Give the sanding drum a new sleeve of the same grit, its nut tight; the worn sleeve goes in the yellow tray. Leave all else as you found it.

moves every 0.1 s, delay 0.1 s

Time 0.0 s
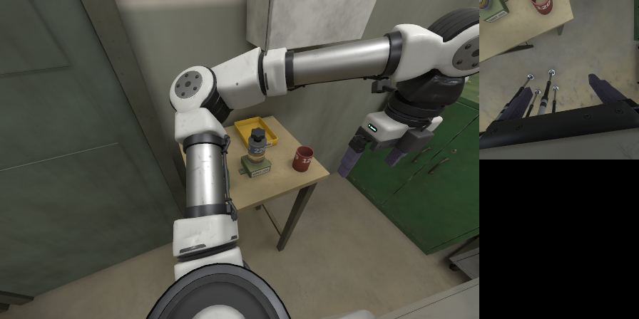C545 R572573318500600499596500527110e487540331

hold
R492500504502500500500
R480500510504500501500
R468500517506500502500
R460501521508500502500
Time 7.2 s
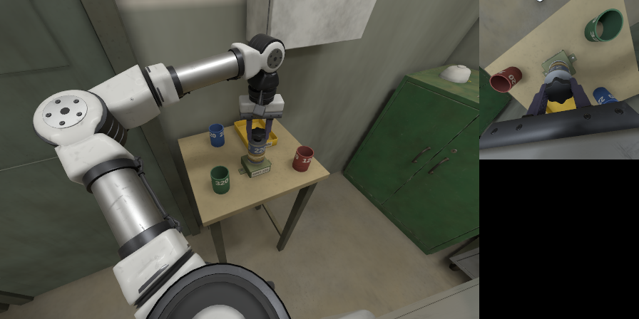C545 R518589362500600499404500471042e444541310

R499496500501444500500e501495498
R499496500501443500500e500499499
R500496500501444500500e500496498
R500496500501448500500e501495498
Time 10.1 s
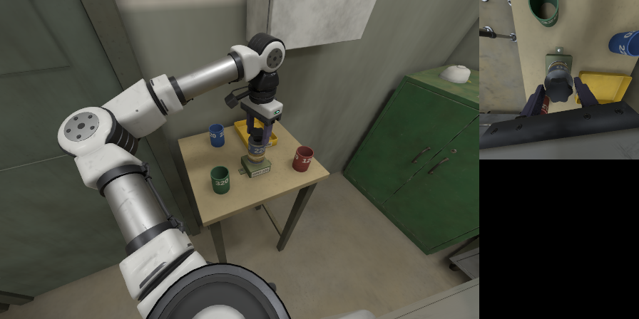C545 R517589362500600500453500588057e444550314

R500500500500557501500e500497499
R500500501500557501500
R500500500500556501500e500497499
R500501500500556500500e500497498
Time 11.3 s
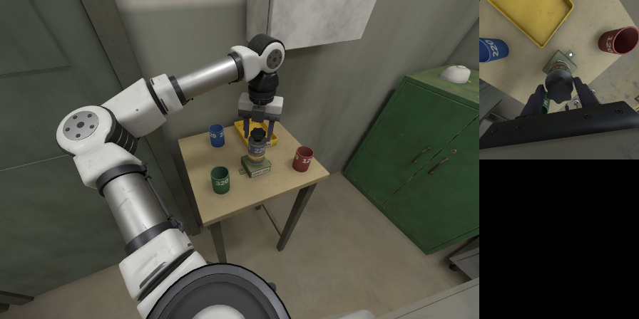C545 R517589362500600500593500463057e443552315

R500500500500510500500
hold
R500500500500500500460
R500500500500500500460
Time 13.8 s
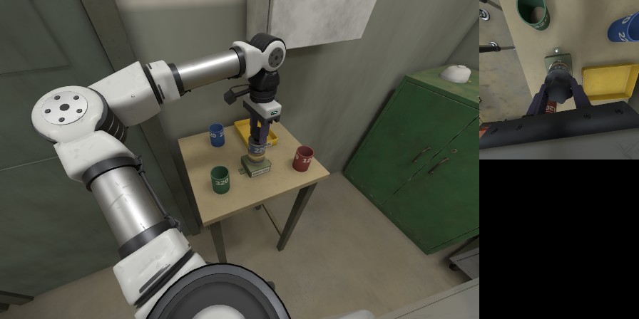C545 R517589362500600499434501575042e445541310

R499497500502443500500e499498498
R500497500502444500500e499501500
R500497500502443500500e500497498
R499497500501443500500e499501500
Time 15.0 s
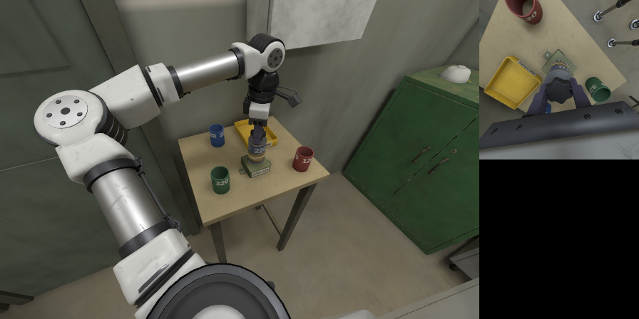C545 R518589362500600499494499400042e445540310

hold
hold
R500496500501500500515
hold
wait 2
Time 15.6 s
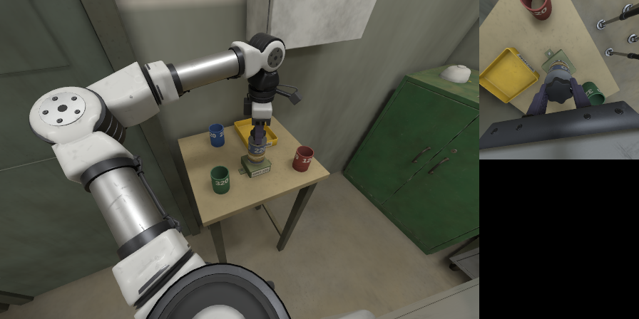C545 R518589361500600499498499400042e444540310

hold
hold
R500501500500510500500
R500501500500528500500
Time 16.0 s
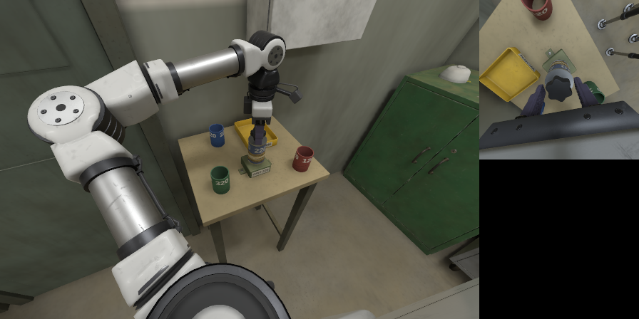C545 R517588362500600500496500400057e444540310

R500501500500543501500
R500501500500552501500
R500500500500555500500
R500501500500556500500e499520508
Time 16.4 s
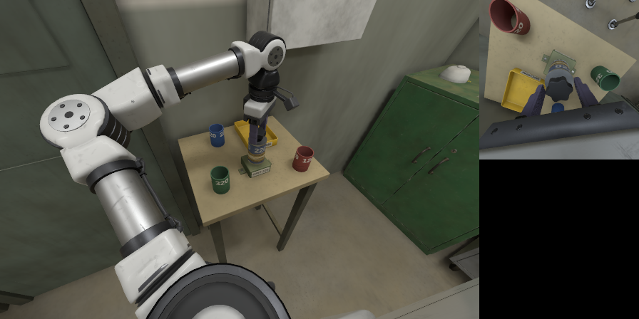C545 R518588362500600500437500422057e444546312

R500501500500557501500e500509504
R500501500500557501500e500502501
R500499500500556501500
R500500500500556501500e500500500
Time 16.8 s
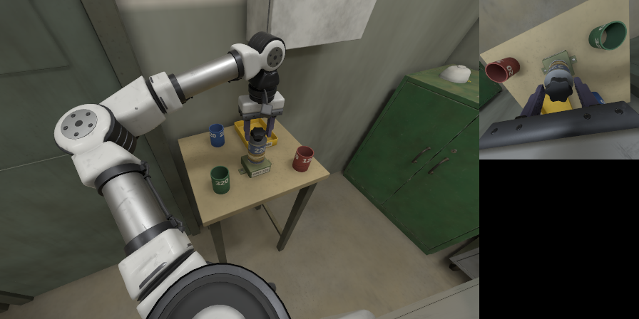C545 R517588362500600500400500494057e444550314

R500501500500557500500
R500500500500557500500e499497498
R500500500500557501500e500497499
R500500500500557501500e500498499
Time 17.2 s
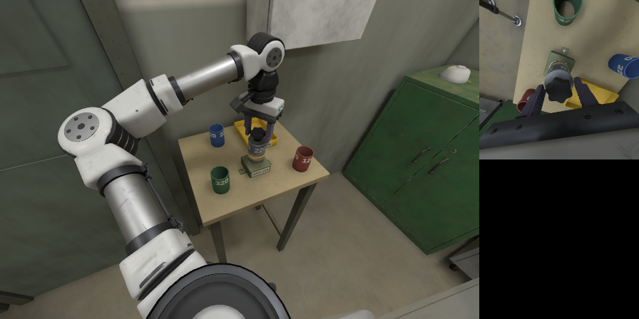C545 R518588362500600500428500570057e444549313

R500501500499557501500e500500500
R500500501500556501500
R500500500500556500500e500499500
R500501500500557500500e499499499
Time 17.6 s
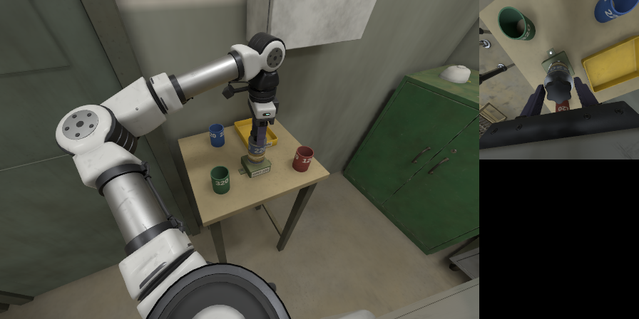C545 R518589362500600500503500600057e444550314

R500500500500557501500e500498499
R500500500500557501500e501499500
R500500500500556501500
R500500500500556501500e500500500
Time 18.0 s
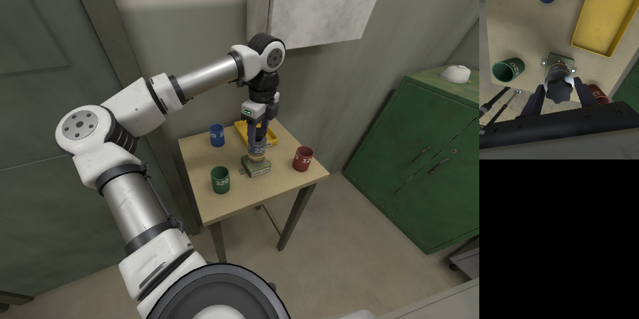C545 R517589362500600501576500565057e443550314

R500501500499557501500e500499500
R500500500499557501500e500498499
R500500500500554500500e500498499
R500501500500549500500
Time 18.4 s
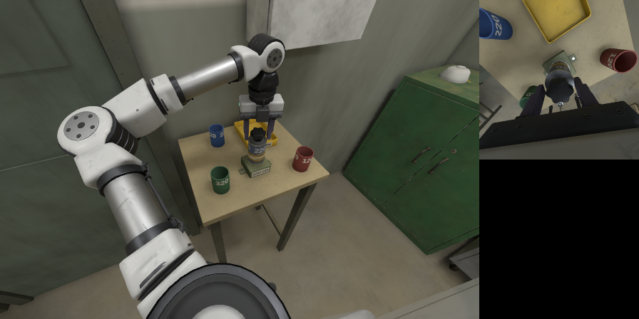C545 R518589362500600500599500488057e444549314

R500500500500537501500
R500500500500518500500
R500500500
R500500500500500500500
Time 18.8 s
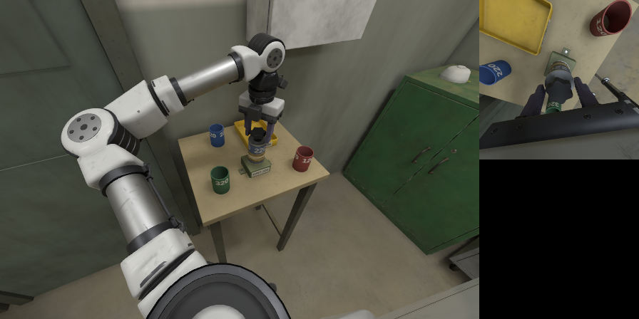C545 R517589362500600500585500448057e443552314

R500500500500500501460
R500500500500500500460
R500500500500500500460
hold
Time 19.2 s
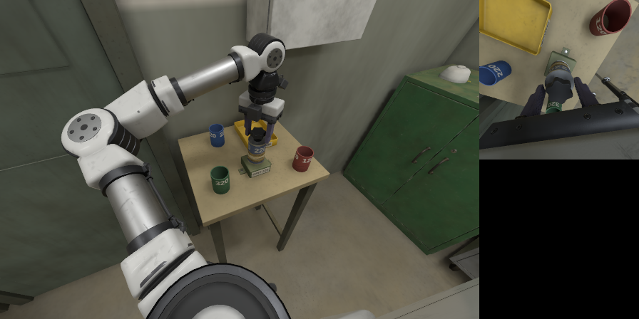C545 R518589362500600500585500448051e444552315

R500500500500500500460
R499500500500499500490
R499500500500490500490
R499500500500472500490
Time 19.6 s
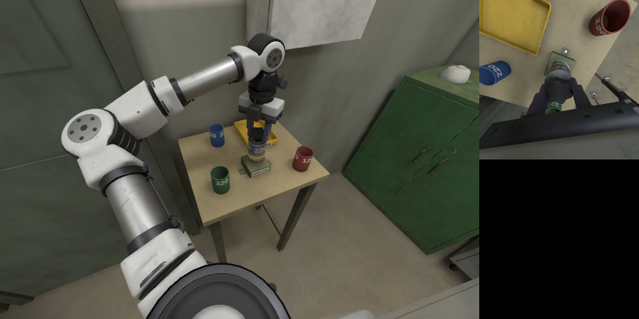C545 R518589362500600500586500449042e444551314

R500500500500457500500e500485494
R500500500500448500500
R500500500500444499500
R499500500501443499500
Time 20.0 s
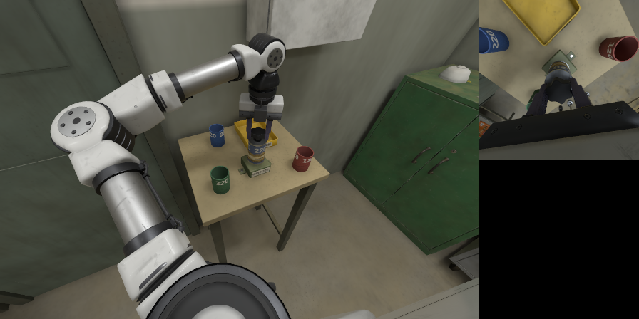C545 R518589362500600500599500510042e444544312

R499499500501443499500
R500499500501443499500e500494497
R500499500501443499500e499502500
R500499500501444499500e498503500
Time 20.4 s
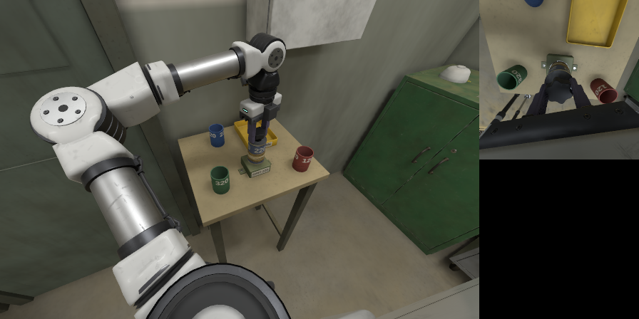C545 R517589362499600500559501581042e445541310

R500499500501444499500e498501499
R500499500501443499500e498501499
R500498501502443499500e499496497
R500498501502443499500e498500498
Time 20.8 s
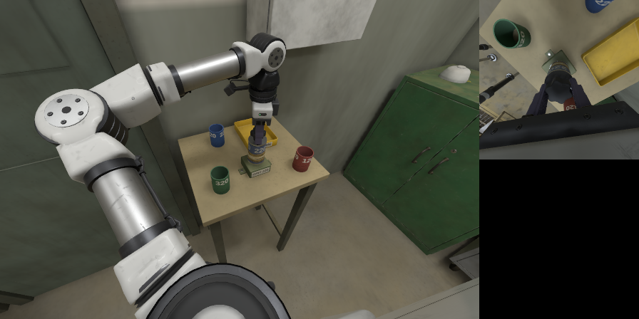C545 R518589362499600499480501598042e445541310

R500498501502443499500e498498497
R499498500502443499500e498502499
R499498500502443500500e499498498
R499498500501444500500e499501500
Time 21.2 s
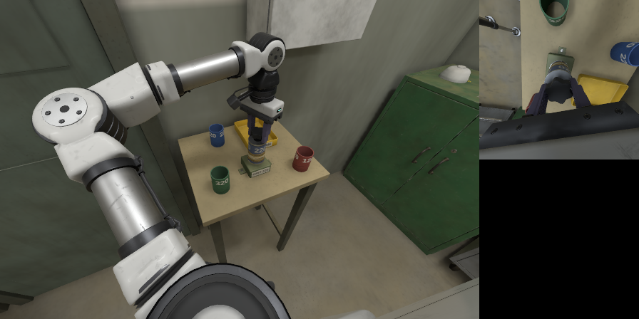C545 R517589362500600499414501551042e444541310

R500497500501443500500e500498499
R500497500501443500500e499501500
R500497500501443500500e500496498
R499497500501444500500e500498499
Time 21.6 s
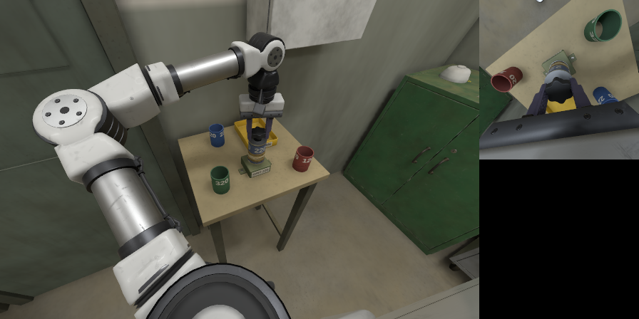C545 R518589362500600499404500471042e444541310

R499497500501443500500e500497498
R499497500501443500500e500501500
R500497500501446500500e500498499
R500496500501450500500
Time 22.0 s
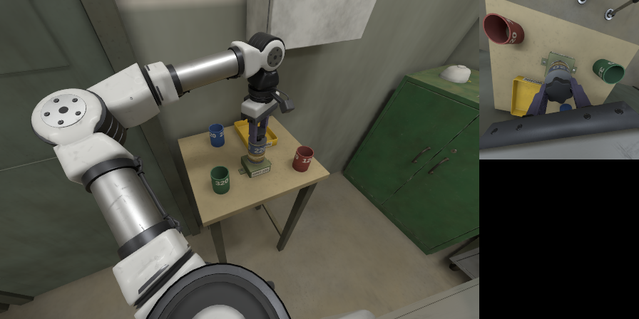C545 R517588362500600499456499410042e444541310

R500496500501463500500
R499496500501482500500
hold
hold
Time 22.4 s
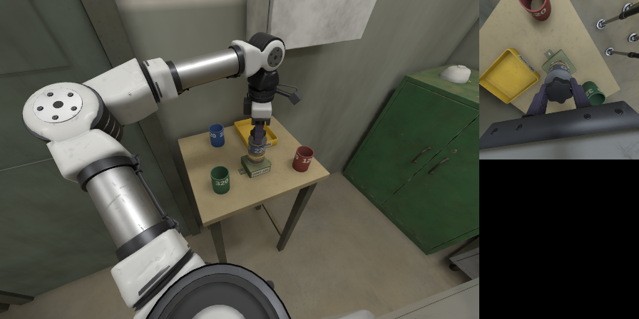C545 R517589361500600499498499400042e445538308

R500496500501500500515
hold
hold
hold
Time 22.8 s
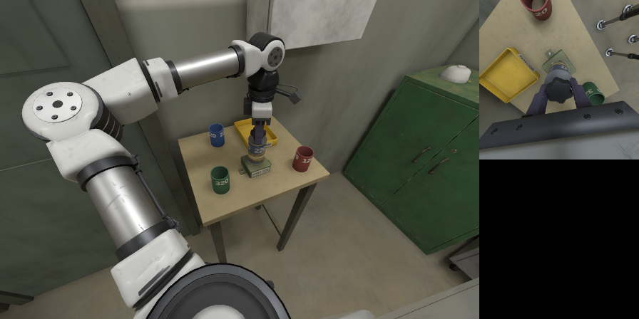C545 R518588362501600500498500400057e445537309

hold
hold
R500501500500503501500
R500501500500519501500
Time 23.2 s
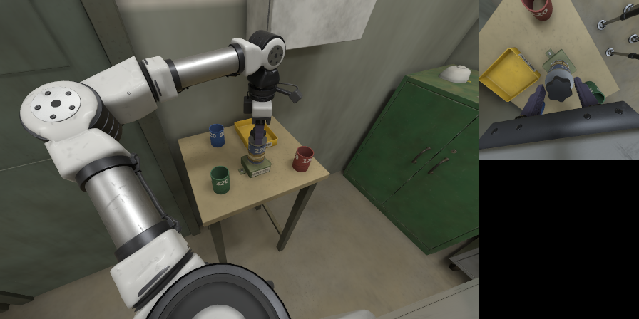C545 R518588362500600500496500400057e445537309

R500501500500536500500e497517507
R500500500500548500500
R500500500500554501500
R500500500500556501500
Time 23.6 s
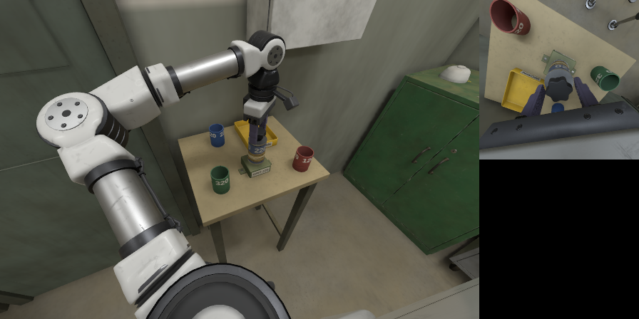C545 R518587362500600500437500422057e444544312

R500501500500556501500
R499501500500557500500e499511504
R500501500500557500500e500504502
R500500500500557501500
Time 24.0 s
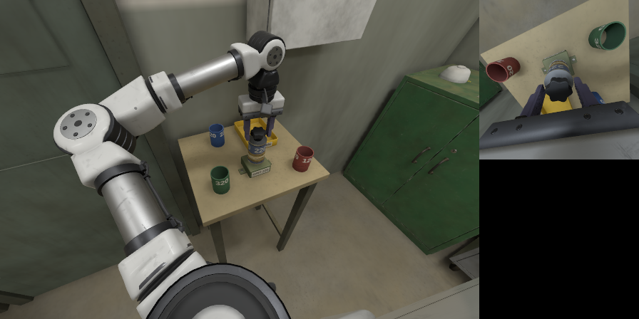C545 R517588362500600500400500494057e443549313

R500500500500557501500e500500500
R500501500500556501500
R500500500500556501500e500498499
R501500500499557500500e500497499
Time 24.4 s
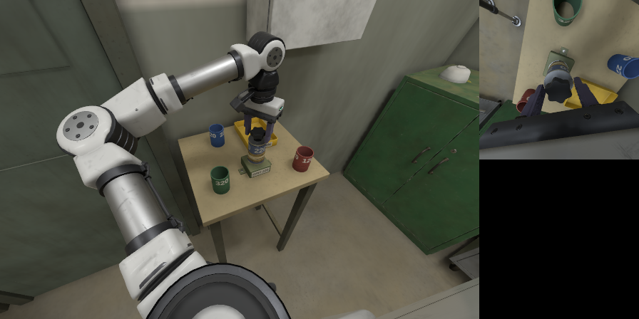C545 R518588362500600500428500570057e444550314

R500500500499557500500e500500500
R500501500500557500500e500498499
R500501500500556501500
R500500500500556501500e500500500
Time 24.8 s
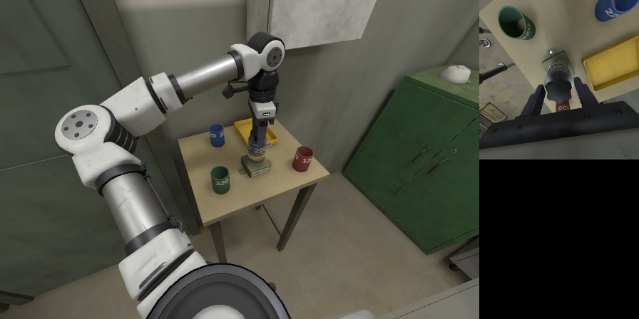C545 R517588362500600500503500600057e444549314

R500500500500557500500e500500500
R500500500500557500500e499502500
R500500500500557501500e500498499
R500501500500556501500
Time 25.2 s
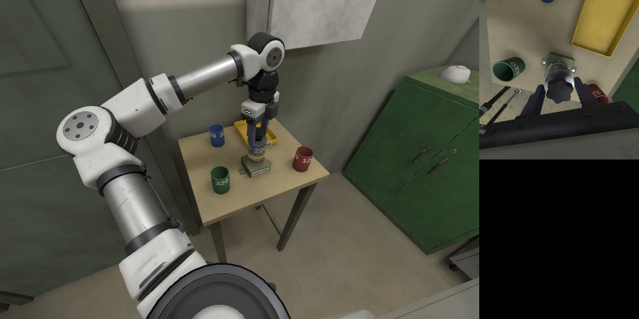C545 R518588362500600500576500565057e444549314

R500500500500556501500e500497499
R500501500500557500500e500499500
R500500500500556501500e500502501
R500500500500552501500e500498499
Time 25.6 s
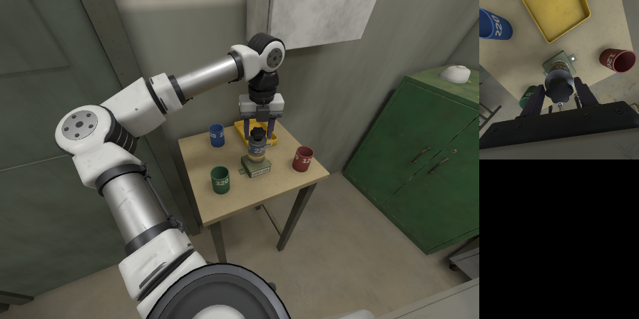C545 R517589362500600500599500488057e443550314

R500500501500545500500
R500500500500527500500
R500501500500510500500
R500500500
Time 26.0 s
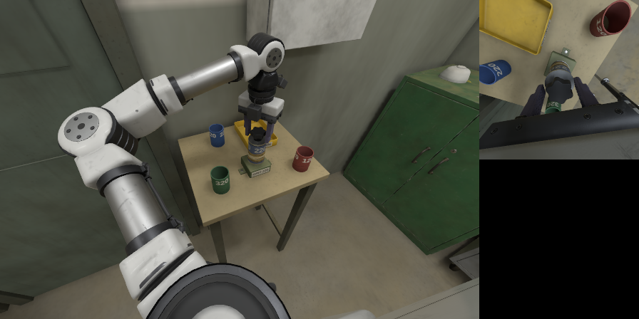C545 R518589362500600500585500448057e443551314

R500500500500500500460
R500500500500500500460
R500500500500500500460
R500500500500500500460
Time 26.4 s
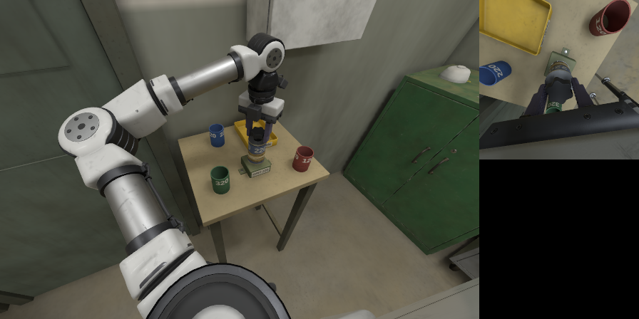C545 R518589362500600500585500447042e443551314

R499500500500499500490
R499500500500499500490
R499500500500497500490
R500500500500482500500
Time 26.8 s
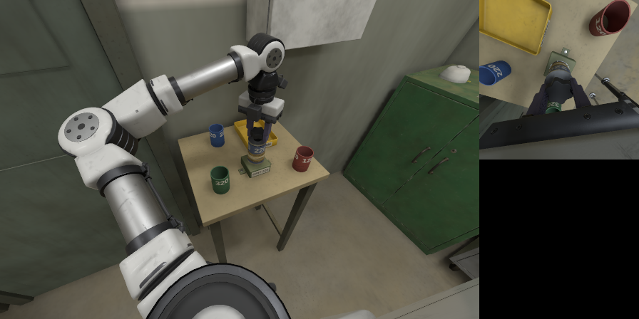C545 R517589362500600500586500449042e443550314

R500499500500464500500e501485495
R500499500500451500500
R499499500500446499500
R499499500500444499500
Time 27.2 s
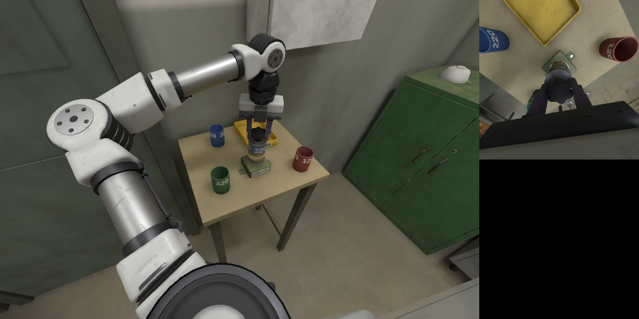C545 R518589362500600500599500511042e444544312

R499499500500443499500e501489495
R500499500500443499500e500495497
R500499500501443499500e499501499
R500498500501443499500e499501499
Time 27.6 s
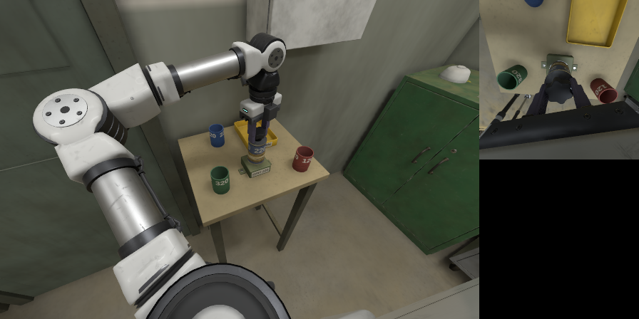C545 R517589362499600500559501581042e445541310

R500498500501444499500e498502500
R500498500501444499500e498500499
R500498501501443499500e499496497
R499498501502443499500e499499498
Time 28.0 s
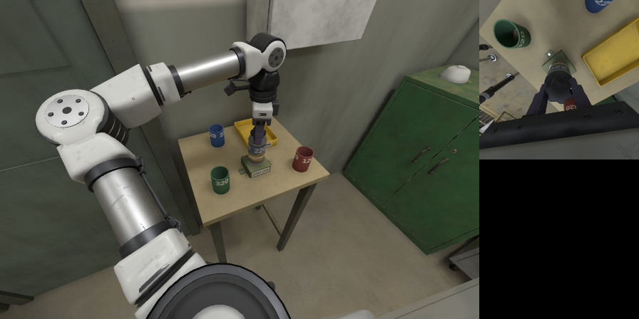C545 R518589362499600499481501598042e445540310

R499498500502443499500e498500498
R499497500502443499500e498502499
R500497500502443499500e499499498
R500497500502443500500e499501500
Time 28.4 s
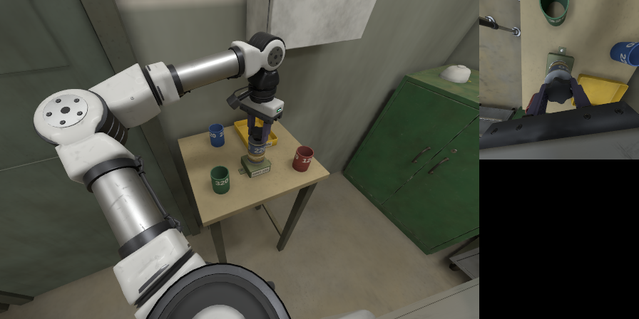C545 R518588362500600499414501552042e444541310

R499497500502443500500
R499497500501444500500e500498499
R499497500501444500500e500497498
R499496500501443500500e500501501
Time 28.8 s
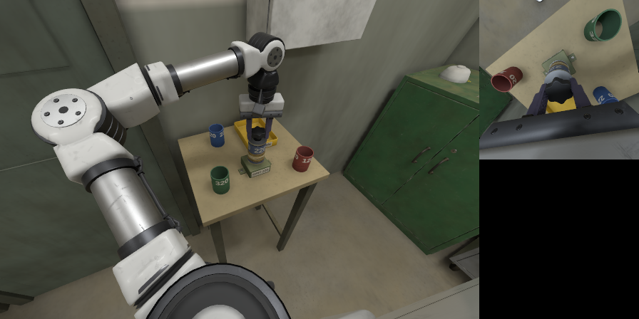C545 R518588362500600499404500472042e444540310

R500496500501443500500e500497499
R500496500501443500500e500501500
R500496500501444500500e500497498
R499496500501448500500e501495498
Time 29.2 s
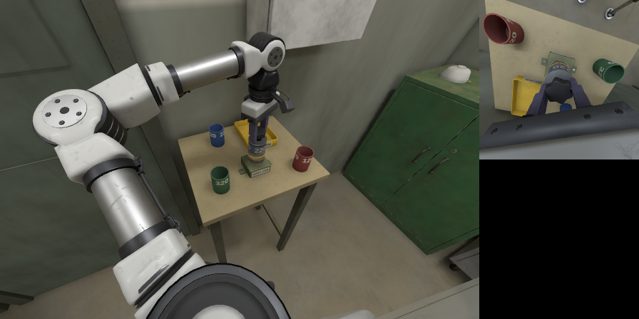C545 R518588361500600499456500410042e444541310

R499496500501455500500e500499500
R500496500501472500500e500502501
hold
hold
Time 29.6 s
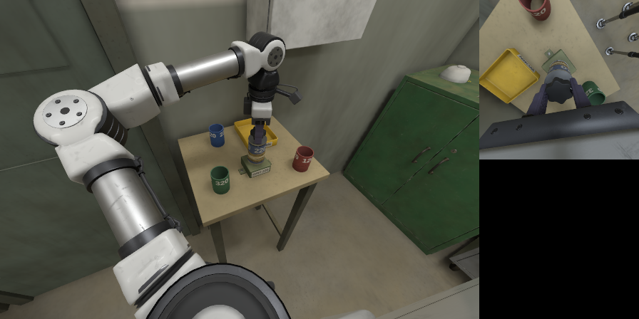C545 R518588361500600499497499400042e444541310

hold
R499496500501500500515
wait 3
R500496500
hold
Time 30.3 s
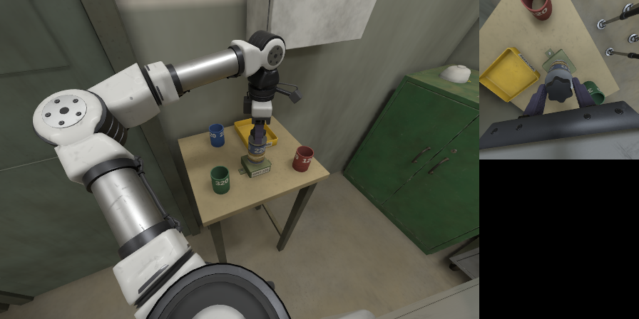C545 R517587362500600500498500400057e444541310

R500501500500510500500
R500501500500528500500
R500501500500543500500
R500501500500551501500
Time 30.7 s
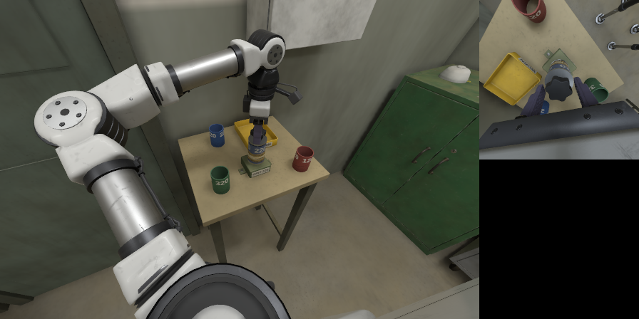C545 R517587362500600500471500404057e444544311

R500500500500555501500
R500500500500557501500
R500501500500557501500e500505502
R500501500500557501500
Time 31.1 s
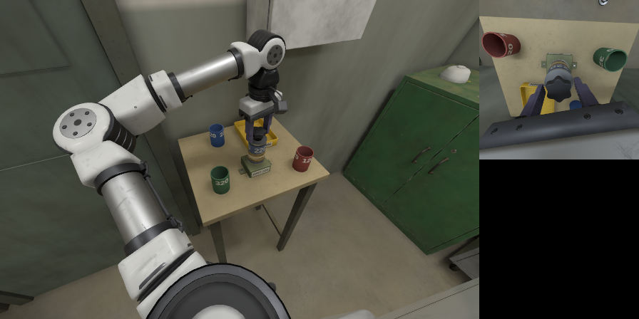C545 R517587362500600500411500455057e444549314

R500500500500556500500e500496498
R500500500499556500500
R500500500500557501500e500496499
R501501500500557500500e500499500
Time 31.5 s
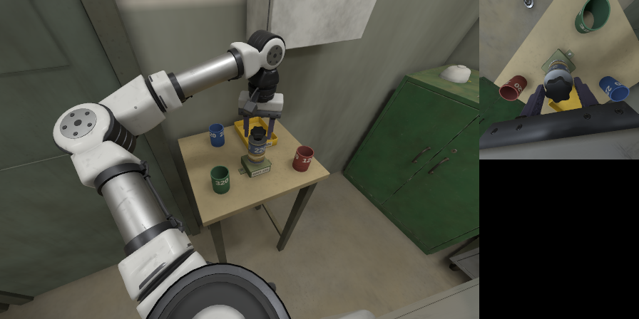C545 R517587362500600500406500535057e444549314

R500500500500556500500
R499500500500556501500e500501500
R500500500500557501500
R500500500500557501500e500495498
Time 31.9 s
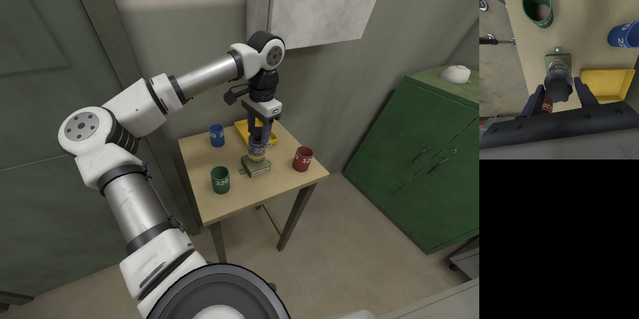C545 R517588362500600500462500593057e444550314

R500501500500557500500e500498499
R500500500500556500500e500500500
R500500500500557501500e500499500
R500500500500557501500
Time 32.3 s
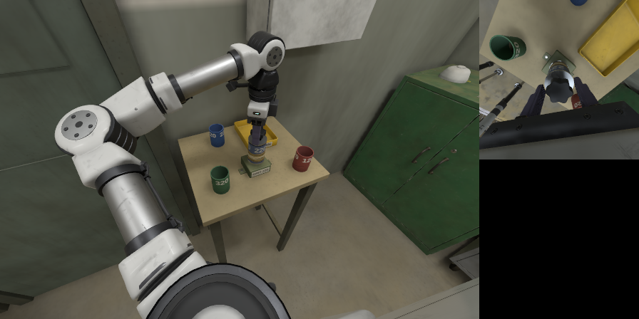C545 R517588362500600500543500590057e444549314

R500501500500557501500e500500500
R500501500499556501500e501499500
R500500500500556501500e500498499
R501500500500557500500e500498499
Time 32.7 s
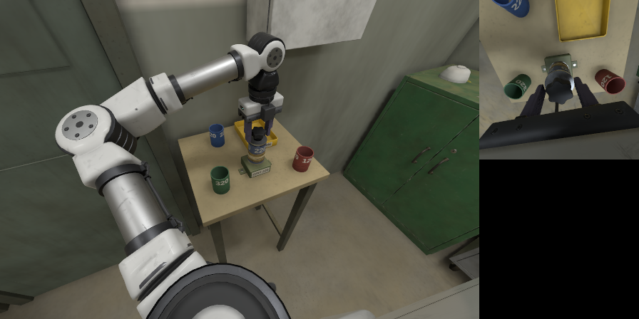C545 R517588362500600500596500529057e444549314

R500500500500554500500
R499500500500550501500
R500501500500537501500
R500501500500518501500
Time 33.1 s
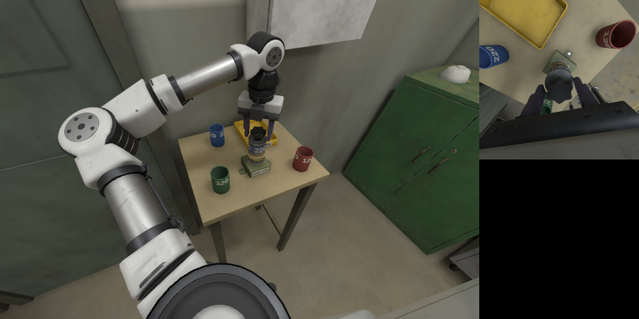C545 R517588362500600500589500455057e444552315

hold
hold
R500500500500499500460
R500500500500499500460
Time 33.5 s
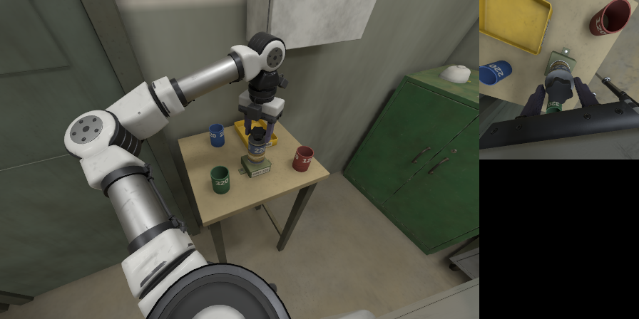C545 R517588362500600500585500448057e444553315

R500500500500500500460
hold
R500500500500500500460
R500500500500500500490
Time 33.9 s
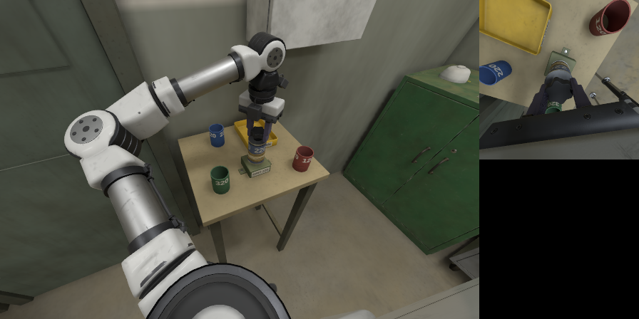C545 R518588362500600500585500448042e444553315

R500500500500490500490
R500500500500472499490
R500499500500457499500
R500499500500448499500
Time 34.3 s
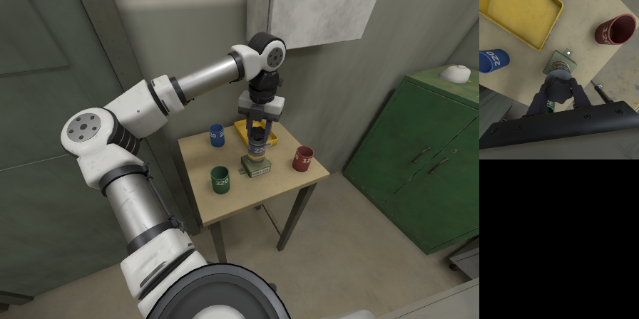C545 R518588362500600500598500481042e444550314

R500499501500445499500
R500499501500444499500e500480491
R500499501501443499500
R500499501501443499500e500485492
